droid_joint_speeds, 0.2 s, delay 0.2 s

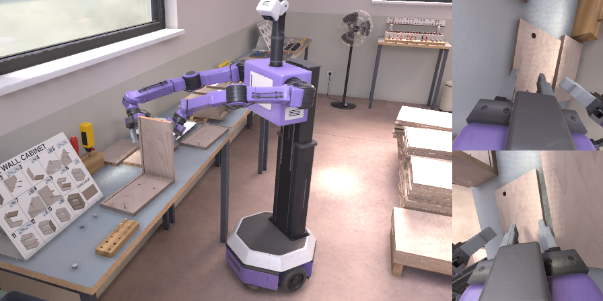R joints 80 26 89 30 -25 -92 -14, 676 -230 877, 4 60 -80, 61 -65 -46, 44. L joints 95 -12 63 67 -93 -74 163, 583 -131 877, 60 0 -80, 61 -65 46, 44. Torso joints 739. Base. Camera 1141 1575 1663, -42 -80 -42, -89 46 1

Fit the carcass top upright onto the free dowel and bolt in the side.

[-0.14, -0.23, 0.00, -0.44, 0.06, -0.02, -0.24, 0.53, -0.15, -0.10, -0.14, -0.16, -0.10, 0.15, 0.01, 0.53, 0.001, 0.000, 0.000, 0.00]
